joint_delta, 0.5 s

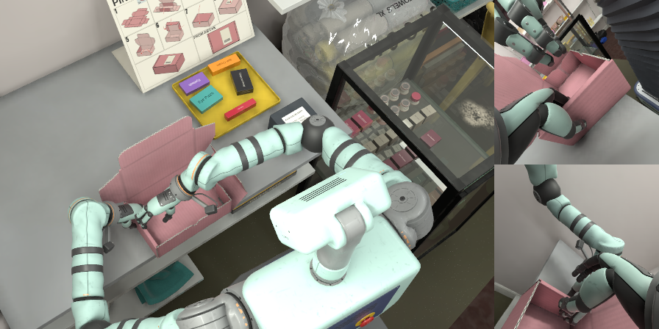R joints 76 16 -72 90 80 -46 19, 386 201 984, 1 24 -97, 13 96 24, 41, tips 13 11 105, 18 66 106, 3 64 106. L joints 26 45 -18 93 113 -95 -32, 444 234 886, 1 -5 -100, -11 99 -5, 4, tips 14 -35 103, 17 -52 104, 4 -52 105. Torso joints 301. Base. Camera -184 380 2340, 39 -30 -87, -50 -86 7

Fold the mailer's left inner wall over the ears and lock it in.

R475449486442464535472482t500508500i500489500m500489500 L500499500499498500499496t502483492i500510496m500508497 B500500500
